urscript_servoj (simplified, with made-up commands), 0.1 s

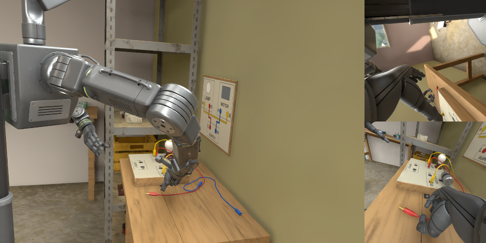R joints 68 74 -112 104 130 -22 -43, 380 -258 33, -26 31 -91, 78 63 0, 9, tips 14 24 90, 15 54 92, 5 37 62, -8 33 55, -18 33 50. L joints 15 56 -52 130 90 -40 -122, 310 40 113, 52 -63 -58, 77 64 0, 81, tips 13 10 103, 18 -89 104, 3 -90 105, -11 -90 102, -24 -88 86. Torso joints 773. Base. Camera -267 -942 492, 71 67 -21, 69 -72 7
right: servoj([1.1951, 1.2956, -1.9580, 1.8234, 2.2652, -0.3874, -0.7577])
right: rq_move(228)
right: set_thumb([0.014, 0.024, 0.090])
right: set_index([0.015, 0.054, 0.092])
right: set_middle([0.005, 0.037, 0.062])
right: set_ring([-0.008, 0.033, 0.055])
right: set_little([-0.018, 0.033, 0.050])
left: servoj([0.2576, 0.9759, -0.9147, 2.2686, 1.5769, -0.7039, -2.1267])
left: rq_move(0)
left: set_thumb([0.013, 0.010, 0.103])
left: set_index([0.018, -0.089, 0.104])
left: set_middle([0.003, -0.090, 0.105])
left: set_ring([-0.011, -0.090, 0.102])
left: set_little([-0.024, -0.088, 0.086])
set_torso([0.773])
set_base([0.000, 0.000, 0.0000])

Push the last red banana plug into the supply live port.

right: servoj([1.1790, 1.2841, -1.9647, 1.8308, 2.2585, -0.3582, -0.7560])
right: rq_move(227)
right: set_thumb([0.014, 0.024, 0.091])
right: set_middle([0.005, 0.037, 0.063])
right: set_little([-0.018, 0.032, 0.050])
left: servoj([0.2572, 0.9761, -0.9146, 2.2686, 1.5774, -0.7034, -2.1280])
set_base([0.000, 0.000, 0.0003])
